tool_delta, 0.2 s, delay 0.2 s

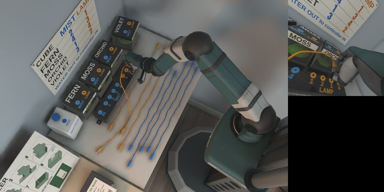R -67 1244 666, -33 93 17, -64 -35 68, 2, tips 18 34 106, 18 57 108, 7 45 62. Base. Camera 1361, 1 93 37, 100 -2 0

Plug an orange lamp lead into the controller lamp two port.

R501497495496528537498t500505497i501492495m500500500 B500500500
